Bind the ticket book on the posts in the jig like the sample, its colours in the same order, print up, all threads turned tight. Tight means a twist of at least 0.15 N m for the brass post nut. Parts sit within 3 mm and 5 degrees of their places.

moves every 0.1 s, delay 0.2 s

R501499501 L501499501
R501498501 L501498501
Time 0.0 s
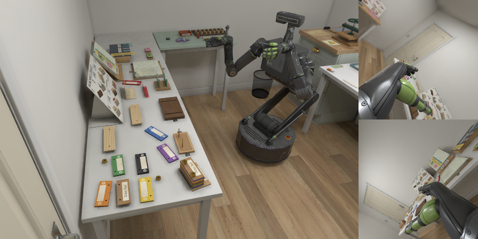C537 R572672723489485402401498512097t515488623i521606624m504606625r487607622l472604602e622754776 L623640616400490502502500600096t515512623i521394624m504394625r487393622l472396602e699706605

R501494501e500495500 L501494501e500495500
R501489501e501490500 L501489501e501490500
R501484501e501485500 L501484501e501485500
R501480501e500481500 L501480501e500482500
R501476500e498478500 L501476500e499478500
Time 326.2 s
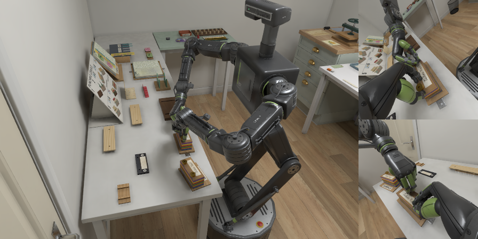C537 R510711527542570443420498440000t516541624i523550625m505545621r490541561l479540555e527646635 L509712503500600500518500402028t515475625i523432626m507432625r490460566l478461559e553654418

hold
L500499501500497500500
L500500500500483501500e506501495
L500500499499467501500e513515494
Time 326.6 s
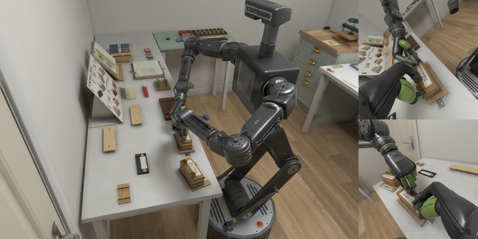C537 R510711526542570442420498440000t516541624i523550625m505545621r490541561l479540555e527646635 L509712503500600500518500402028t515475625i523432626m507432625r490460566l478461560e553654418

L500500499500460501500
L499500499500457501500i500499500
L499500500500455501500e502522508
L499500500500452501500
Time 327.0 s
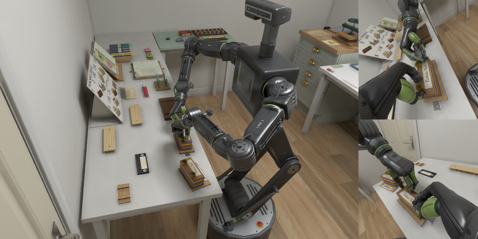C537 R510711527542570442420498440000t516541624i523550625m505545621r490541561l479540555e527646635 L509712503500600500554500416027t515475625i524433626m507432625r490460566l478461560e557658416

L499500500500451501500
L500499500500450501500
L500499500499458501500
L500499500499477501500
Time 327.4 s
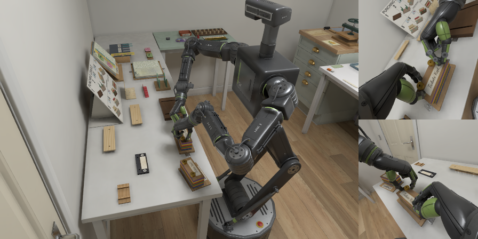C537 R510711527542570443420498440000t516541624i523550625m505545621r490541561l479540555e527646635 L509712503500600500595500469028t515475625i524432626m507432625r490460566l478461560e556668422

L501500500499493500500
L501500500
hold
Lt500494500i500506500m500504501
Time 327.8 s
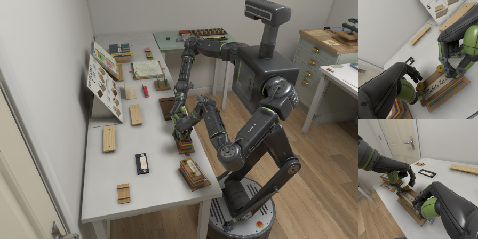C537 R510711527542570442420498440000t516541624i523550625m505545621r490541561l479540555e527646635 L509712503500600500600500508028t515475625i524432626m507432625r490460566l478461560e552674431

hold
L500499500500501500500t500494500i500506500m500505500
Lt500500499i500506500m500506500
Li500506499m500506499
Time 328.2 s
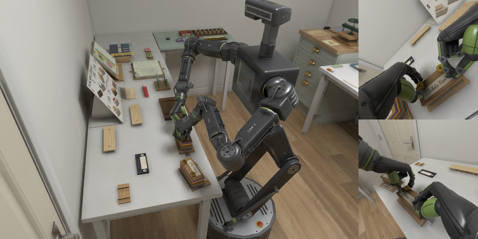C537 R510711527542570442420498440000t516541624i523550625m505545621r490541561l479540555e527646635 L509712503500600500600500508020t515471625i524437626m507436626r490460566l478461560e552674431

Lt500496499i500503499m500502499
L501500500t501486497i499505498m499504497r500500498l501500499
Lt502478494i498508497m499507496r500500497l501500497
L501499500500506500500t502476492i498510496m499509496
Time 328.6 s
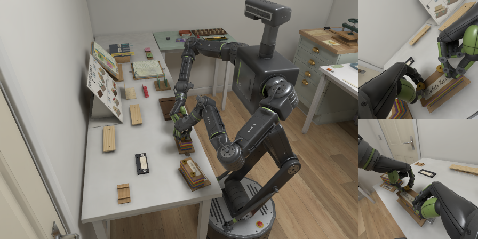C537 R510711526542570442420498440000t516541624i523550625m505545621r490541561l479540555e527646635 L509712503500600500600500507017t515471624i524440626m507439626r490460566l478461560e552674431

L500500500500521499500i498511496m500510496r500500497l501500497e507488483
L500500501500533499500r500500497
L500499501500538500500l500500498
L500500501500540500500r500500497l500500498
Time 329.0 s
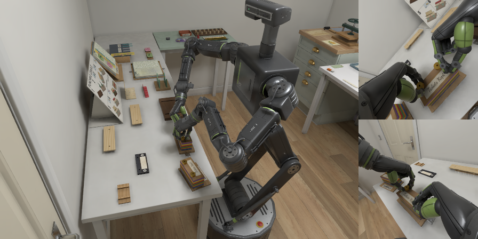C537 R510711527542570442420498440000t516541623i523550625m505545621r490541561l479540555e527646635 L509712503500600499599499487014t515469624i524440625m506439625r490460562l479461556e553672428

L501500501500540499500e507477481
L501500502501540499500r499499497l500499498
L501500502501540499500
L502500502501540499500
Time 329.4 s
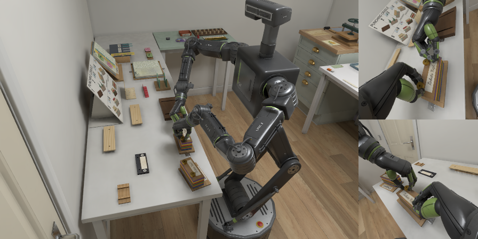C537 R510711526542570443420498440000t516541624i523550625m505545621r490541561l479540555e527646635 L509712503500600499575499434014t516469624i524440625m506439625r491460559l479461554e557663418

L502499502500540499500r500499498l500499499
L502499503501534499500
L502499503501519499500
Lt497478492m500507496r500498499l500499499
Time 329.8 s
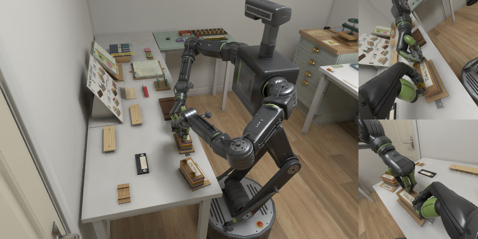C537 R510711526542570442420498440000t516541624i523550625m505545621r490541561l479540555e527646635 L509712503500600499528499404014t518469624i524440625m506440625r490459557l478459552e555656417

hold
Lt496478492i499507497m499508496
Lt498486496i499504499m500505498
Lt500498500i500501500m500501500r500501500
Lt501502500i500498500m501499500
Lt501503500i500496500m500496500
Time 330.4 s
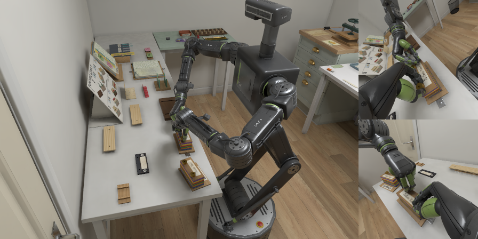C537 R510711526542570443420498440000t516541624i523550625m505545621r490541561l479540555e527646635 L509712503501600500518500402014t518470625i524442625m506439625r490457556l478458551e554656418

Lt500505499i500491500m500493500r500501502l500501501
Lt498504499r500501504l501502503
Lt497502499l501502506
Lt497499500i500498500r500501506l501502504
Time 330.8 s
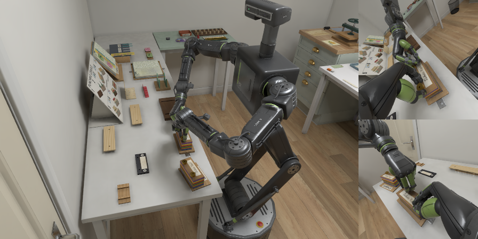C537 R510711526542570442420498440000t516541624i523550625m505545621r490541561l479540555e527646635 L509712504500600500518500402022t519474625i524438625m506435625r490458556l478458551e553657418

L501500500500494501500l500500502
L501500499499479501500r500501505l500500502
L500500499499465500500r500500502e511506492
L500500500500459501500r500500502l501501502
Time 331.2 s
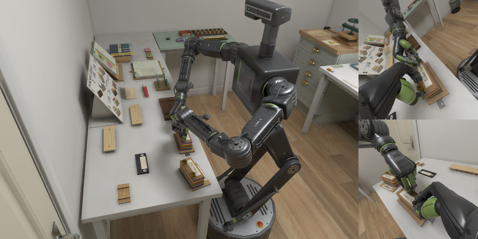C537 R510711526542570442420498440000t516541624i523550625m505545621r490541561l479540555e527646635 L509712504500600500525500403028t515475624i524433625m506432625r490460563l478461556e555656417

L500500500500458501500l500500502
L499499500500456501500i500499501l500500502
L498499500500453501500
L499499499500450501500
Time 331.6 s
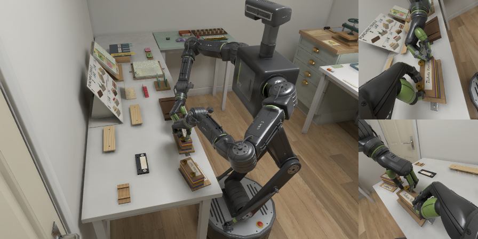C537 R510711526542570442420498440000t516541623i523550625m505545621r490541561l479540555e527646635 L509712503500600499570499428027t515475624i524433625m506432625r490460566l479461559e557661417

L500499500500449501500
L500499500500448501500
Rt500503499 L500499500499449501500
L501500500499459500500
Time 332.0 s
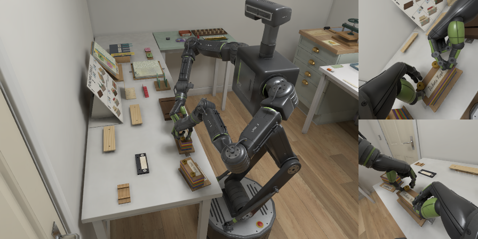C537 R510711526542570443420498440000t516541624i523550625m505545621r490541561l479540555e527646635 L509712503500600501600500501028t515475624i524432626m506432625r490460566l478461560e552674431

L502500501499479500500
Le495499507
hold
hold
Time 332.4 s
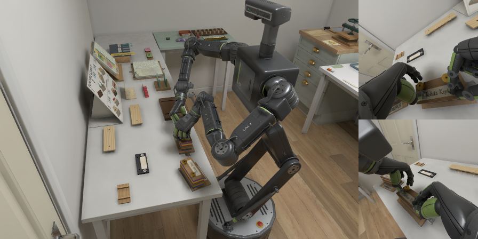C537 R510711527542570442420498440000t516541624i523550625m505545621r490541561l479540555e527646635 L509712503499600500589500546028t515475624i524432626m506432625r490460566l478461560e549680442

Lt500495500i500506499m500504500
hold
Lt500495500i500505500m500504500
Lt500496500i500504500m500504500
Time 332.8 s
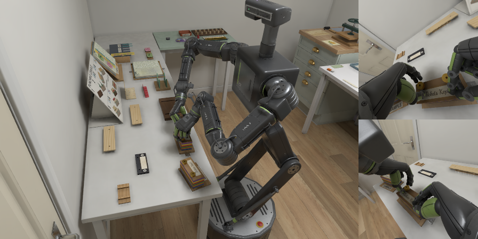C537 R510711527542570442420498440000t516541624i523550625m505545621r490541561l479540555e527646635 L509712503500600500589501547025t515474624i524433625m506433625r490460566l478461560e548679442

Lt500501500i500499500m500504500
Lt500499500i500501500m500499500
Lt501490497i499505498m500503498r500500499l501500499
L500500500500501500500t502482495i498509498m500507497r500500497l501500497
L500500500500507500500t501485496i499507498m500506498
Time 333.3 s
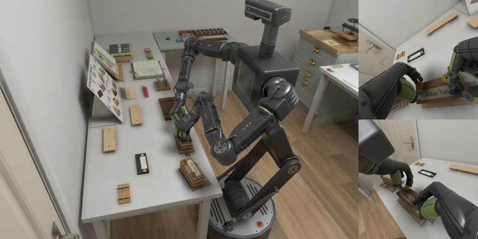C537 R510711527542570442420498440000t516541624i523550625m505545621r490541561l479540555e527646635 L509712503500600500589500546018t515470625i524437625m506437625r490460566l478461560e548679442

L500499499500513500500t501484495i499508498m499507498r500500497l501500497
L500499499500515499500r500500497l501500497
L500499500500515499500t501481493i498509497m500507497
L500500500500510500500t500479492i498511496m500508496r500500497l500500498
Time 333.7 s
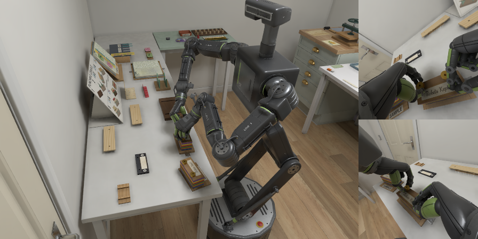C537 R510711527542570442420498440000t516541624i523550625m505545621r490541561l479540555e527646635 L509712503500600500594500535015t516468624i524438625m506439625r491460562l479461556e549678439

Lt499477491i498512496l500500498
L500499500r499499497
Ll500499498
L500499500500501500500t498478492
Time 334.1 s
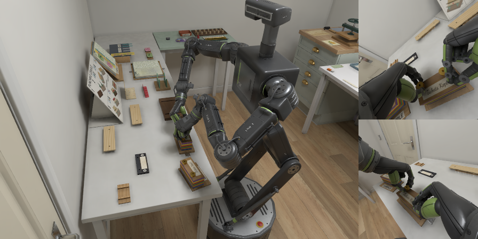C537 R510711527542570442420498440000t516541624i523550625m505545621r490541561l479540555e527646635 L509712503500600499597500524014t518468624i524439625m505439624r491460559l479461553e550676435

L499499500500507500500
L499499500500513500500t497478492r500499499l500499499
L500499500500516500500
L500499500500515500500e505490486
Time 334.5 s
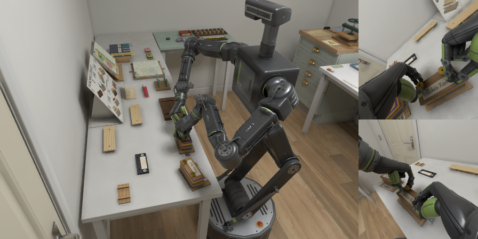C537 R510711527542570442420498440000t516541624i523550625m505545621r490541561l479540555e527646635 L509712503500600499599500517014t518468624i524439625m505439624r490459557l479460552e550676434

L500499500500510500500t495478491r500498499l500499499
hold
hold
L499500498500506500500t494477491m500511496
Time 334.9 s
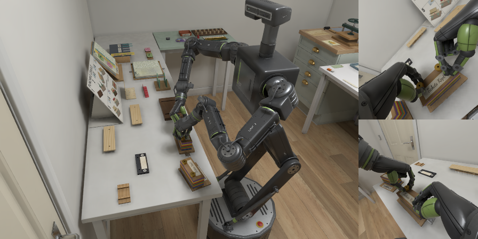C537 R510711527542570442420498440000t516541624i523550625m505545621r490541561l479540555e527646635 L509712504500600500600500500013t518467624i524440625m505438624r490457556l478458551e552672429

L499500498500512500500t494476490i498511496m500511495
L500499498500514500500t494475490
Rt500504499 L499500497500513500500t494475489m501512495
L499500498500508500500
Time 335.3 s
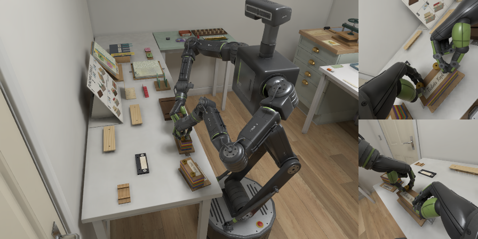C537 R510711527542570442420498440000t516541624i523550625m505546621r490541561l479540555e527646635 L509712504500600500599500486012t519467624i524441625m505438625r490457556l478458550e554671426

hold
hold
L499500498500506500500t494475489m499511495
L499500498500512500500
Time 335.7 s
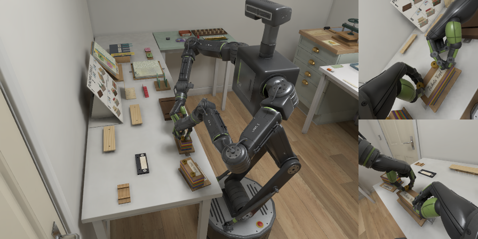C537 R510711527542570442420498440000t516541624i523551625m505546621r490541561l479540555e527646635 L509712503500600500598500479013t517468624i524441625m507438625r490457556l478458550e555670424

L499500498499514499500
L499500498499513499500
L499499498500509500500
Lt493476490m500513494
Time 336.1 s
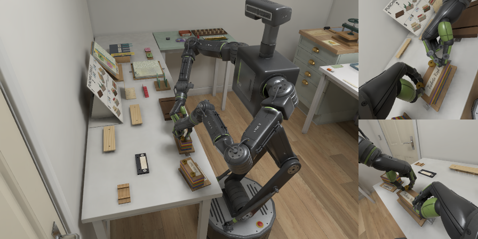C537 R510711527542570442420498440000t516541624i523551625m505546621r490541561l479540555e527646635 L509712504500600500592500462012t517467624i524441625m505438625r490457556l478458550e556667421

hold
hold
L498500497499506500500
L498500496499511500500t491476490e502490493
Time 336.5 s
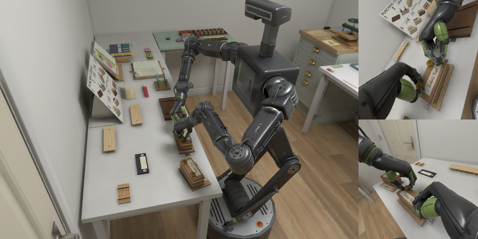C537 R510711527542570442420498440000t516541624i523551625m505546621r490541561l479540555e527646635 L509712504500600500591500459012t517467624i524441625m505438625r490457556l478458550e557667420

L498499496500514500500e502488492
L498499496500513500500
L498500496500508500500
hold
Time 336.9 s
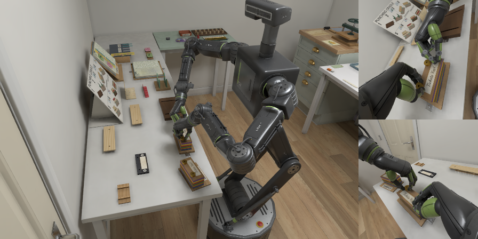C537 R510711527542570442420498440000t516541624i523551625m505546621r490541561l479540555e527646635 L509712504500600500584500445012t518466624i524442624m505437625r490457556l478458550e557664418

L498499497499501500500t489477490i499508497
hold
Lt496484494i499506498m500511495
Lt497494498i499501499m500504498
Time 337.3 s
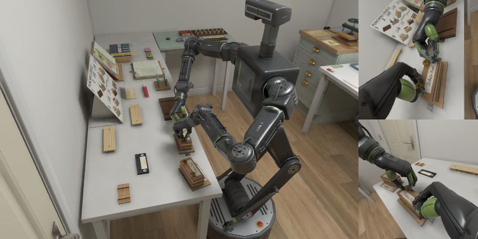C537 R510711527542570442420498440000t516541624i523551625m505546621r490541561l479540555e527646635 L509712503500600500581500441011t518465624i524442624m505437625r490457556l478458550e558663417

Lt500501500i499498500m500499500
L498500497t498503500i500497500m500497500
Lt498505500i500496500m500495500
Lt496507500i500493500m501494500r500502504l500502504
Lt496506500i499493500m501498500l500501503
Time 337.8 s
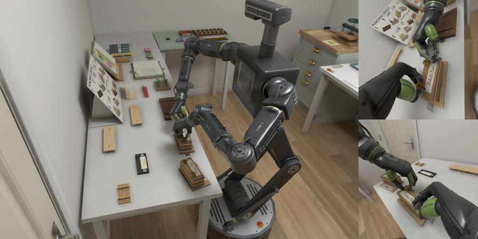C537 R510711527542570442420498440000t516541624i523551625m505546621r490541561l479540555e527646635 L509712503500600500581500441016t520468624i524439625m505435625r490457556l478458550e558663417

Li499495501r500502507l501502505
Lt499501501i500499501r500500504l501501503
Lr500500504
Lt500499500i500501500l500500502
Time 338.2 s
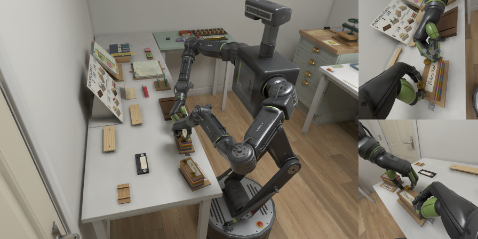C537 R510711526542570442420498440000t516541624i523551625m505545621r490541561l479540555e527646635 L509712502500600500581500441029t515475624i524431625m506431625r490459561l478460554e558663417

Lr500500502
Lr500500502l500500502
hold
L500499502r500501501l501500502
L500499503
hold
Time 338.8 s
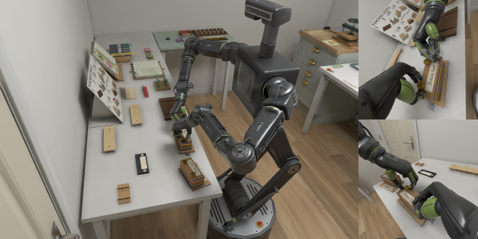C537 R510711526542570442420498440000t516541624i523551625m505545621r490541561l479540555e527646635 L509712503500600500581500441028t515474624i524432625m506432625r490459566l478461558e558663417

hold
hold
Lt500496500i500505500m501504500
hold
Rm500504504 Lt500496500i500505500m500504500
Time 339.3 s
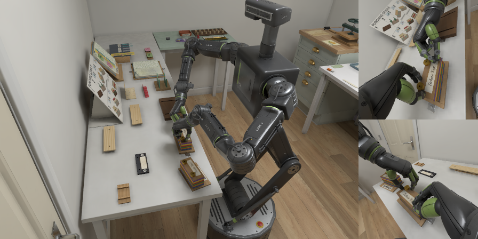C537 R510711526542570442420498440000t516541624i523551625m505545621r490541561l479540555e527646635 L509712503500600500581500441027t515474624i524432625m506432625r490460566l479461560e557663418

Lt500501500i500506500m500504500
Li500505500m500504500
Li500506500m500504500
Lt500495499i499504499m500502499
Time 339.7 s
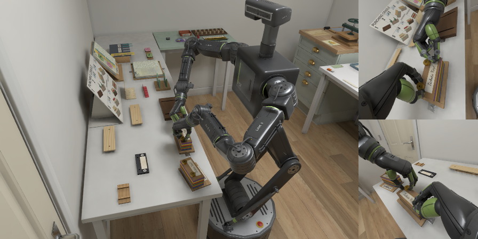C537 R510711526542570442420498440000t516541624i523551625m505545621r490541561l479540555e527646635 L509712503500600500581500441019t515473624i524440626m506438625r490460566l479461560e557663418

L501499500500501500500t501482495i498508496m499506497r500500498l500500498
L501499500500506500500t503472490i497513494m499511494r500500497
L500499500500511500500t502475491r500500497l501500497
L500499500500513500500i498514495r500500497
L500499500500513500500r500500497l501500497
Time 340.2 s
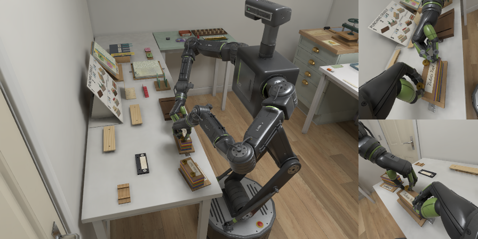C537 R510711526542570442420498440000t516541624i523551625m505545621r490541561l479540555e527646635 L509712503500600500575500434014t516469624i523441625m506440624r490460564l479461557e557662417

L500499501500509500500m500510496r500500497
Lt499479493i498511496m500509497r500500497l500500498
Lr500500497l500500498
L500499500t499476491i497512495m500511495l500500498
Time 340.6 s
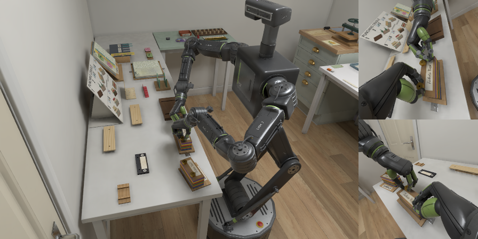C537 R510711526542570442420498440000t516541624i523551625m505545621r490541561l479540555e527646635 L509712503500600500567500425013t517469624i524442625m505440624r491460560l480461555e557660416

L500499500500501500500t499472488i497514494m500513494r499499498l500499498
L500499500500506500500
L500499500500511499500
L500499500500514499500i496513495r500499499l500499499
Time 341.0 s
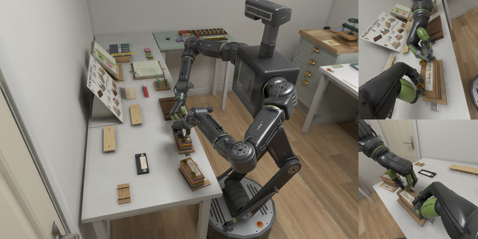C537 R510711526542570442420498440000t516541624i523551625m505545621r490541561l479540555e527646635 L509712503500600500565500424013t517469624i524443625m505440625r490460558l479460552e557660416

L499499500500514500500
L499499500500509500500
Lt496473489i498515494r500498499
hold
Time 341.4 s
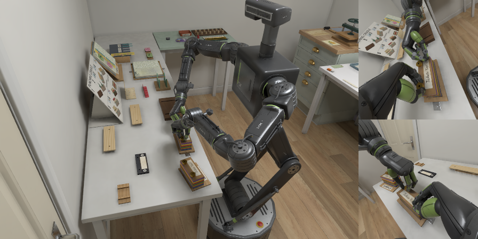C537 R510711526542570442420498440000t516541624i523551625m505545621r490541561l479540555e527646635 L509712503500600500550500413012t519468623i523442625m505440624r490459557l478459551e557658416

hold
Lt497480493i497509497m500510496
Lt498493498i499502499m500504498
L499499500t500501500i500497500m500499500r500501500
Lt500503500i500496500m500497500
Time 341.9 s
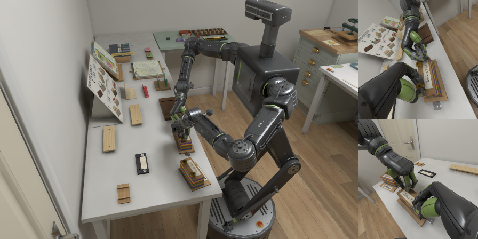C537 R510711526542570442420498440000t516541624i523551625m505545621r490541561l479540555e527646635 L509712503500600500550500413011t519468624i525444625m505440625r490457556l478459551e557658416

Lt500504500i500494500m500495500
Lt497508500i500488500m501492500r500501504l500500503
Lt496508500i499490500l500501503
Rm500505504 Lt496503500i499494500r500501507l500500504
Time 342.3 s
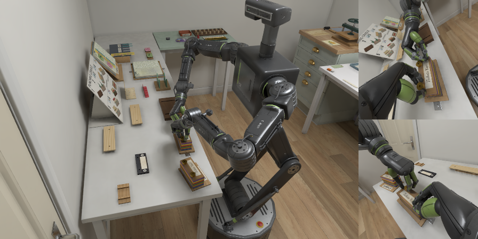C537 R510711526542570442420498440000t516541624i523551625m505545621r490541561l479540555e527646635 L508711503500600500550500413024t519474624i525436625m505434625r490459557l478459552e556658416

Lt498499500i499499500l501501504
Lr500500504l500500503
hold
Lr500500502l500500502
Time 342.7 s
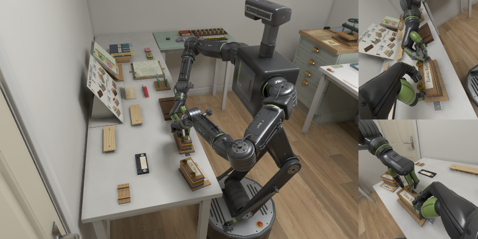C537 R510711526542570442420498440000t516541624i523551625m505545621r490541561l479540555e527646635 L508711503500600500550500413032t515477624i524430625m506430625r490460564l479460556e556658416

hold
R504512504 L501498501e499496499
R504504504 L501490500l501501501
R504495503502499499500t500503499 L501482500500499500500t500498500i500502500m500502500
R502486501504497503500t500501499i500499499m500505503r500500501l500499501 L502479500503494497500t500497500i499501500m500501500
R500480497506494507500t500496500i500504500m500508502r500500502l500500502 L503481498507489494500i500503500m500504500
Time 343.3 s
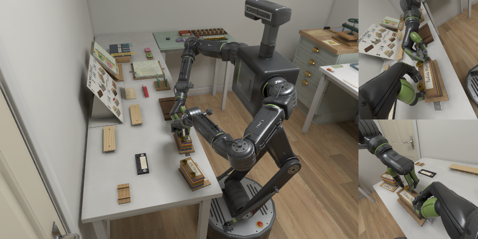C537 R510711527542571443420499440000t516541624i523551625m505547622r490541561l479540555e527646635 L508710503500600500550500413031t515476624i524430625m506430625r490460566l479460559e556656416

R499484495507492510500t500493500i501509501m500509501r500499505l500500503 L505489496511486492500t499497500i500503500m500504500
R500491494508491511500t500492501i501509501m501509501 L505497496513484491500t499497500m500504500
R499496494509491511500i500506500r500500502l500500502 L504501496513482490500i500503500m500504500
R498496495509491512500t500495500i499504499m500505500r500500501 L504502496513482490500t500497500i500503500m500504500
